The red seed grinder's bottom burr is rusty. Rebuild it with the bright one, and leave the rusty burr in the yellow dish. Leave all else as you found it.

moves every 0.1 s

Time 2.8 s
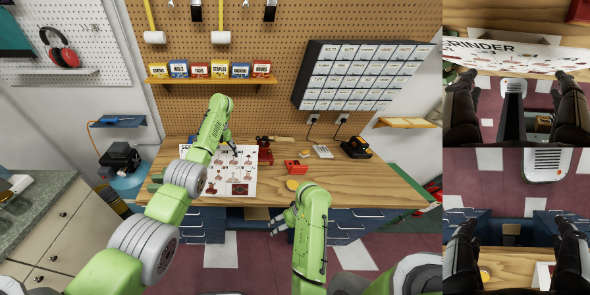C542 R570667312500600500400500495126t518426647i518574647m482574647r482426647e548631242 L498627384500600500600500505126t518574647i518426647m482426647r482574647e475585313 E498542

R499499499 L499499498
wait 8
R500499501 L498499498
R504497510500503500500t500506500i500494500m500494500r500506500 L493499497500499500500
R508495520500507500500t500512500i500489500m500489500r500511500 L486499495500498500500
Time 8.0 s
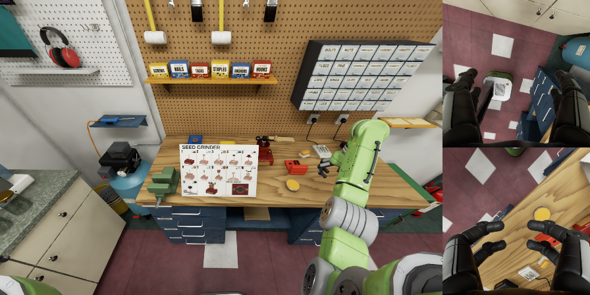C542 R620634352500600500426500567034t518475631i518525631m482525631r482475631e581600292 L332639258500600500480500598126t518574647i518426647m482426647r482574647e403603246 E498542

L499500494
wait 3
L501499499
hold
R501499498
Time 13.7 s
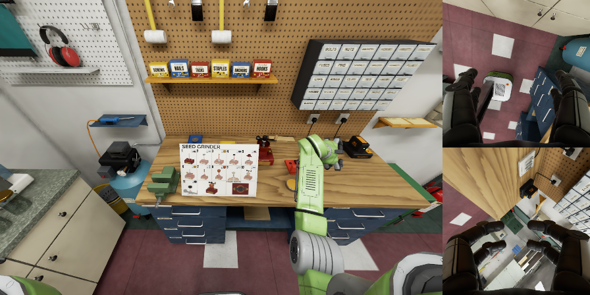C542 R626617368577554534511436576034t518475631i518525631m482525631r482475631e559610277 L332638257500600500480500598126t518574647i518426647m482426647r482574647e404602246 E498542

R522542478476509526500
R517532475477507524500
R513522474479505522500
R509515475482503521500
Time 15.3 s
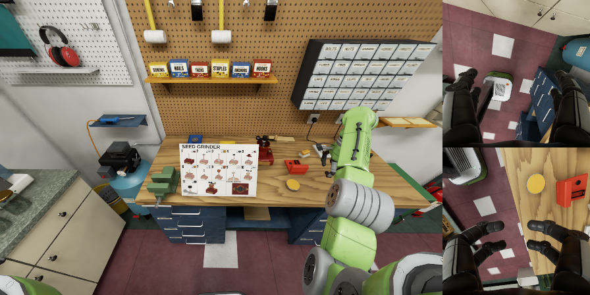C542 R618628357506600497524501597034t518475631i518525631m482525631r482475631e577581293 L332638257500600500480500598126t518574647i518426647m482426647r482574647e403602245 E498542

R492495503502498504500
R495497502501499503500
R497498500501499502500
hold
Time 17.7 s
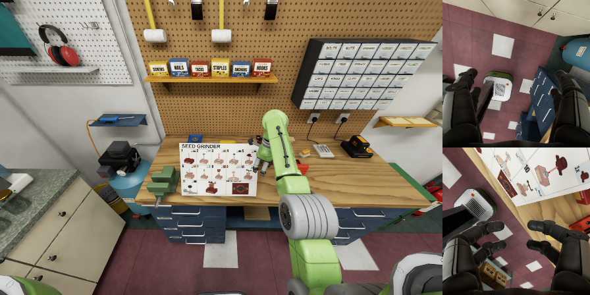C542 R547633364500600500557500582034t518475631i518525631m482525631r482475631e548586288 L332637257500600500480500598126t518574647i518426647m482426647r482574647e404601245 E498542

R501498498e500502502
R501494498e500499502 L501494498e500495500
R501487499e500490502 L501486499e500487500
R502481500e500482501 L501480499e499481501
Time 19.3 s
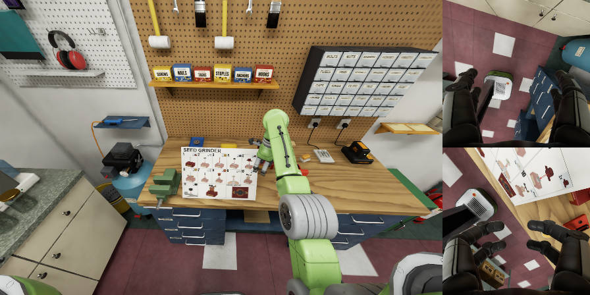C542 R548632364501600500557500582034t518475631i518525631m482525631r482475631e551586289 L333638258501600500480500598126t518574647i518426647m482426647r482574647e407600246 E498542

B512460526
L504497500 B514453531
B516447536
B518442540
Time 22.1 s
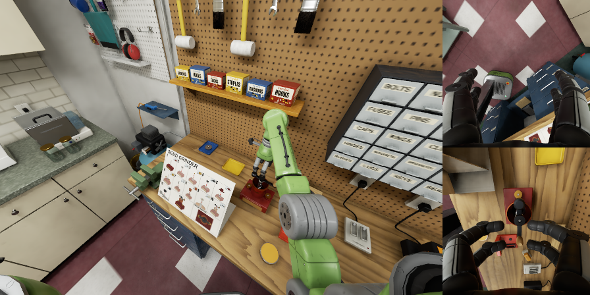C542 R547632364500600500557500582034t518475631i518525631m482525631r482475631e549586289 L332637257500600500480500598126t518574647i518426647m482426647r482574647e404600245 E498542

hold
hold
hold
hold
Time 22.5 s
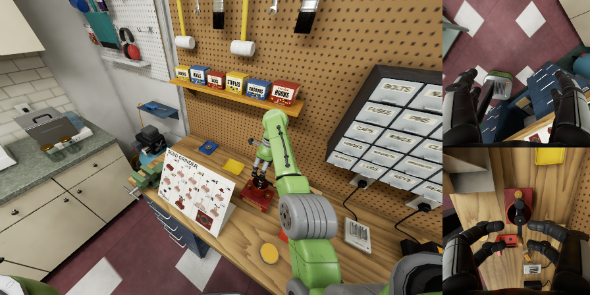C542 R547632364500600500557500582034t518475631i518525631m482525631r482475631e549586289 L332637257500600500480500598126t518574647i518426647m482426647r482574647e404600246 E498542

hold
hold
hold
R502501498500501500500
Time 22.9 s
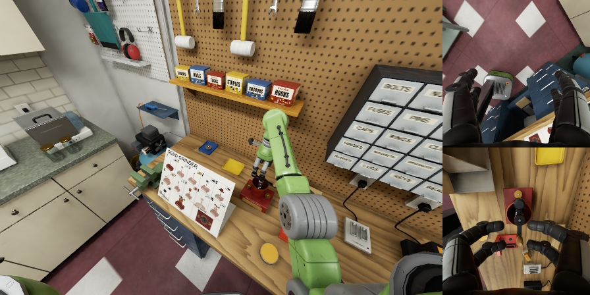C542 R547632364500600500557500582034t518475631i518525631m482525631r482475631e549586289 L332637257500600500480500598126t518574647i518426647m482426647r482574647e404600245 E498542

R505509497500505500500
R508519495500510500500
R511526494500513500500
R513528494501514500500
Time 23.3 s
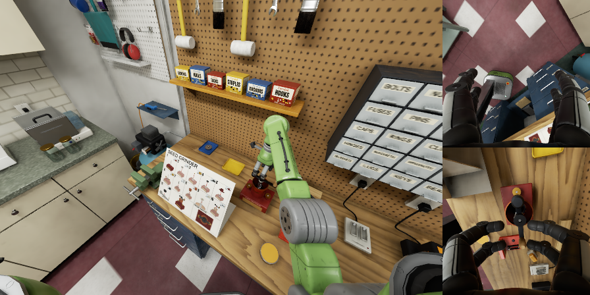C542 R550639363500600500566500575034t518475631i518525631m482525631r482475631e550590287 L332637257500600500480500598126t518574647i518426647m482426647r482574647e404600245 E498542

R512525494501513501500
R509519495500510501500
R505511497500506500500
R502505498
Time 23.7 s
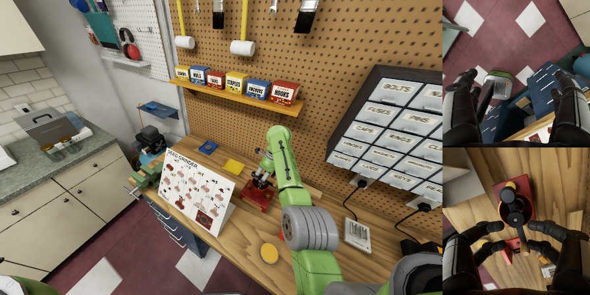C542 R553647361500600500577500564034t518475631i518525631m482525631r482475631e551594285 L332637257500600500480500598126t518574647i518426647m482426647r482574647e404600246 E498542

hold
hold
hold
R502500499
hold
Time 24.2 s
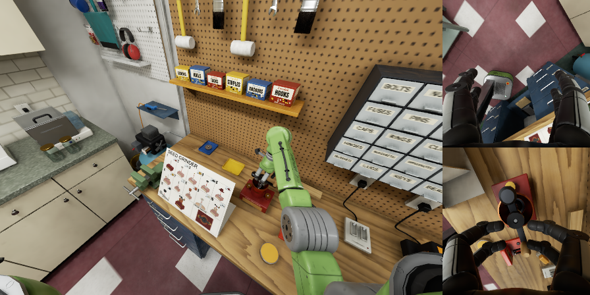C542 R553648361500600500577500564034t518475631i518525631m482525631r482475631e551594285 L332637257500600500480500598126t518574647i518426647m482426647r482574647e404600245 E498542

hold
hold
R500504498500504500500
R500509498500507500500e499507499
R500512498500506500500
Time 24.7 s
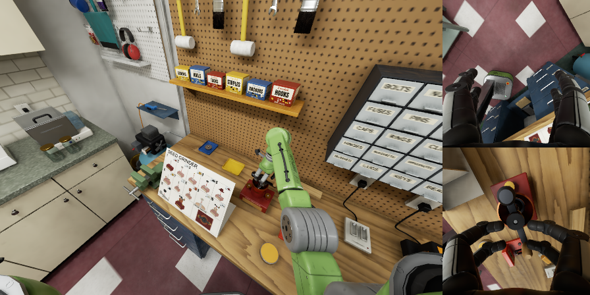C542 R553649361500600500580500560034t518475631i518525631m482525631r482475631e551595284 L332637257500600500480500598126t518574647i518426647m482426647r482574647e404600245 E498542

R500511499t500503500i500497500m500497500r500503500
R501506499500501500500t500505500i500495500m500495500r500505500
Rt500505500i500495500m500495500r500505500
Rt500501500i500495500m500495500r500505500
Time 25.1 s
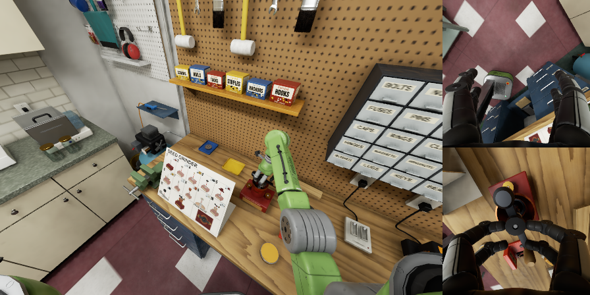C542 R553652361500600500581500558027t518478631i518521631m482521631r482479631e551596284 L332636257500600500480500598126t518574647i518426647m482426647r482574647e404599245 E498542

Rt500498500i500499500m500495500r500505500
R501500499m500495500r500505500
Rm500495500r500505500
Rm500495500r500505500
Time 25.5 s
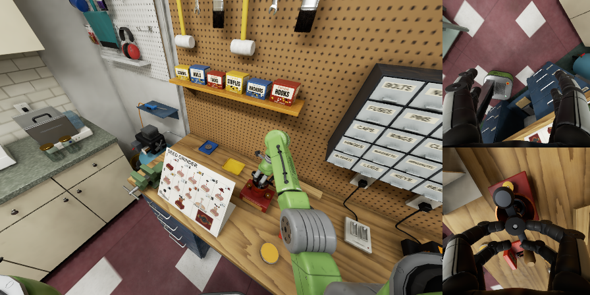C542 R553652361500600500581500558028t518477631i518521631m482515631r482485631e551596284 L332636257500600500480500598126t518574647i518426647m482426647r482574647e404599245 E498542

Rm500495500r500505500
Rm500495500r500505500
Rm500495500r500505500
Rm500495500r500505500
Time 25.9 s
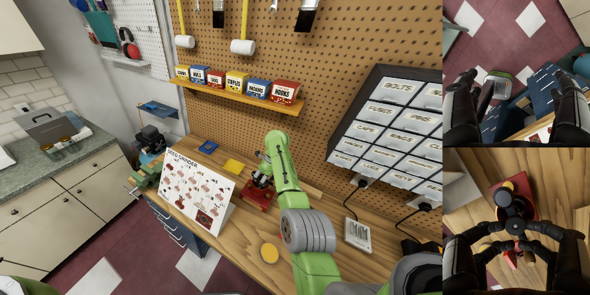C542 R553652361500600500581500558028t518477631i518521631m482509631r482490631e551596284 L332636257500600500480500598126t518574647i518426647m482426647r482574647e404599245 E498542

Rm500495500r500505500
Rt500511496i500488494m500491493r500510493
Rt500518491i500478487m500482485r500519485
Rt500522487i500471480m500475477r500525477
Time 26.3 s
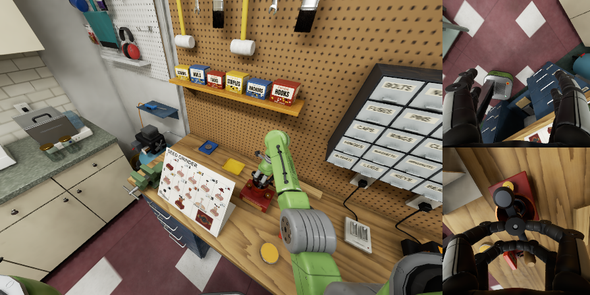C542 R553652361500600500581500558023t518480630i518519630m482505629r482495629e551596284 L332636257500600500480500598126t518574647i518426647m482426647r482574647e404599245 E498542

R501499499501499500500t500520488m500476480r500523480
R502499500501493500500t500521488i500470481m500475480r500525480
R503499500500485500500
R504499501500481500500
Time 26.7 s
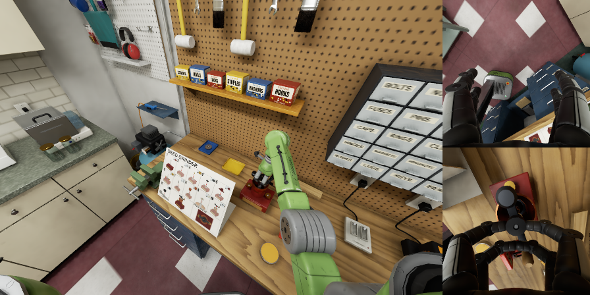C542 R553652361500600500575500566022t518481630i518519630m482505629r482495629e551597284 L332636257500600500480500598126t518574647i518426647m482426647r482574647e404599246 E498542

R504499501500481500500
R504499501500481500500
R503499502500480500500
R503499502500480501500
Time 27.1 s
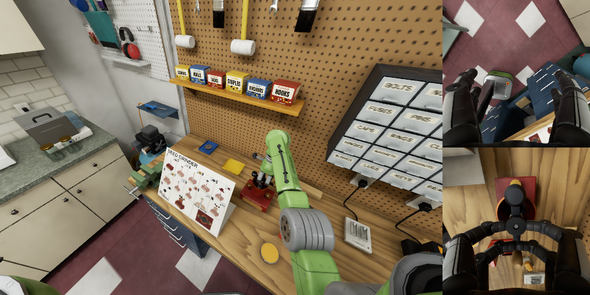C542 R554652362500600500554500584022t518481631i518519630m482505629r482495629e551598286 L332636257500600500480500598126t518574647i518426647m482426647r482574647e404599245 E498542

R503499502501480501500
R502500502501480500500
R502499501500482500500t500516491i500476487m500480486r500520486
R502499500500489500500t500506497i500490497m500492496r500508496
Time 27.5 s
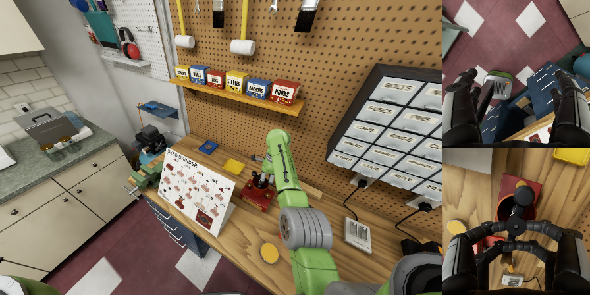C542 R554652363500600500529500596022t518482631i518520630m482505629r482495629e551599287 L332636257500600500480500598126t518574647i518426647m482426647r482574647e404599245 E498542

Rt500499500i500499500m500499500r500501500
R501500499500499500500t500499500i500500499m500501500r500499500
Rt500498499i500501499m500502499r500499499
Rt500498499i500501499m500502499r500498499
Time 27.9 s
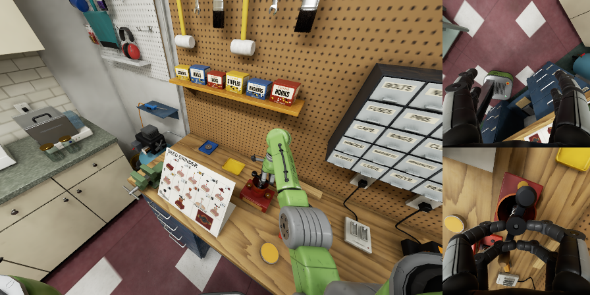C542 R554652364500600500525500597027t518479631i518522631m482507630r482493630e552599287 L332636257500600500480500598126t518574647i518426647m482426647r482574647e404599245 E498542

Rt500495500i500504500m500507500r500493500
Rt500492501i500510500m500516501r500483501
Rt500496500m500515501
Rt500501500i500504500m500511501
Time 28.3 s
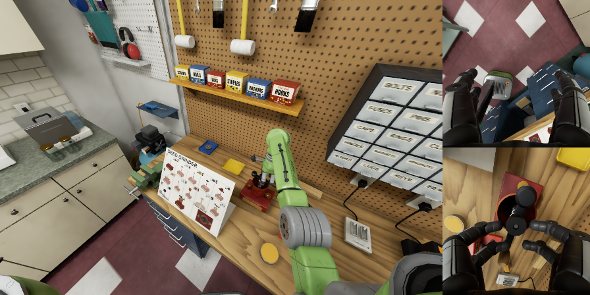C542 R554652364500600500525500597041t518472631i518530631m482520630r482480630e551599287 L332636257500600500480500598126t518574647i518426647m482426647r482574647e404599245 E498542

Ri500498500r500495500
Rt500502500i500496500
R501499498500501500500i500495500
R501499498500506500500
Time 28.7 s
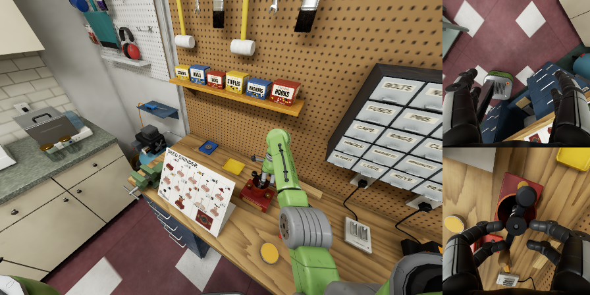C542 R554652364500600500526500597036t518475631i518527631m482524631r482475631e551599287 L332636257500600500480500598126t518574647i518426647m482426647r482574647e404599245 E498542

R500500497501512500500
R500500497501516500500
R501500495500517500500
R507499494500516500500
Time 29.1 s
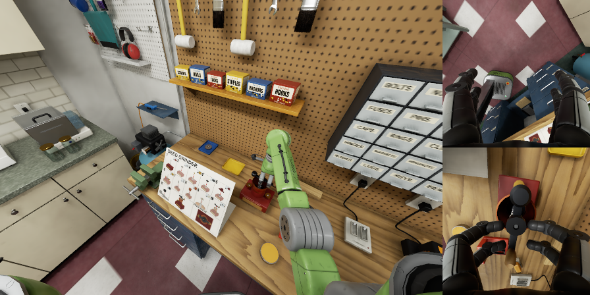C542 R554652363500600500545500589034t518475631i518525631m482525631r482475631e551598286 L332636257500600500480500598126t518574647i518426647m482426647r482574647e404599245 E498542

R512500491500515500500
R504499484500509500500
R492500480
R489499491
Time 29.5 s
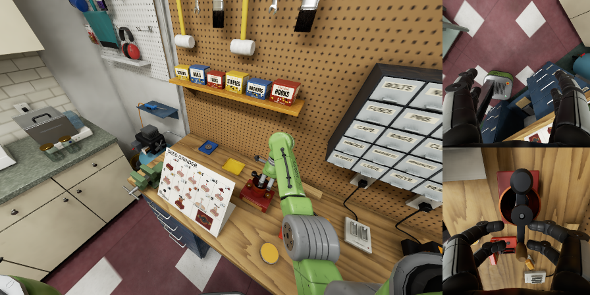C542 R555652357500600501557499582035t518475631i518526631m482525631r482475631e551599280 L332636257500600500480500598126t518574647i518426647m482426647r482574647e404599245 E498542

R492499506
R491500511499500501500
R487500509i500494498
R482500501i500493498
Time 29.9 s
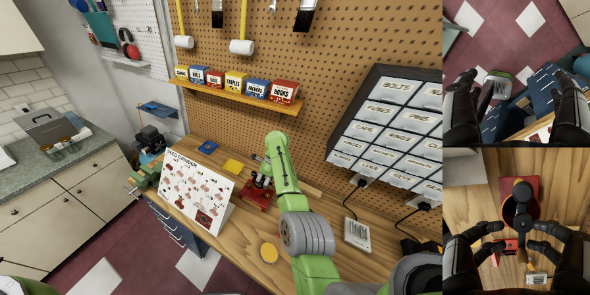C542 R551652360500600500558500582039t518475631i518530632m482525631r482475631e549598284 L332636257500600500480500598126t518574647i518426647m482426647r482574647e403599246 E498542

R482500497i500491498
R501500514i500489497
R523499531i500487496
R524498521
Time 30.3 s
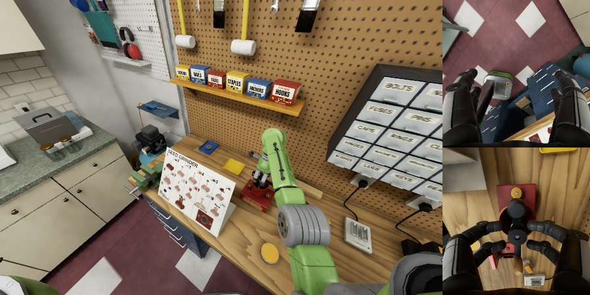C542 R552651367500600499557500582032t518475631i518522629m482525631r482475631e551597291 L332636257500600500480500598126t518574647i518426647m482426647r482574647e404599246 E498542

R512500498i500501501
R510500486i500504502
R514500487t500505499
R519500494t500505498
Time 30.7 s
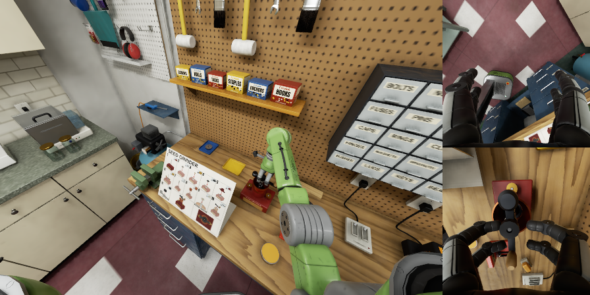C542 R556651364500600500557500582037t519471632i518524630m482525631r482475631e553597287 L333636257500600500480500598126t518574647i518426647m482426647r482574647e405599245 E498542

R519501498t500507498
R503501485i500501500
R483501471t500508497
R481499481t500502499
